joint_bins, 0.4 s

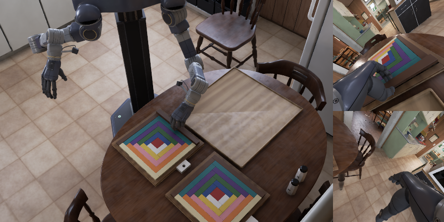R joints 100 75 -55 129 70 -102 43, 331 -401 264, 0 0 -100, 88 -48 0, 96, tips 15 -12 123, 21 106 124, 4 106 125, -13 107 122, -28 104 102. L joints 34 28 -40 88 51 -79 -46, 511 115 39, 6 -11 -99, -53 84 -12, 18, tips 15 -29 124, 24 -62 125, 6 -63 125, -10 -43 56, -22 -42 51. Torso joints 514. Base. Camera 1575 -97 1434, -64 10 -76, 21 98 -5

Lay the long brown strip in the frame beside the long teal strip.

128 128 128 128 128 128 128 255 128 128 128 128 128 128 128 128 128 128 128 128 128 128 128 136 115 132 131 138 137 108 46 126 144 133 129 120 130 128 121 130 128 128 128 128 128 128 128 128 128 128
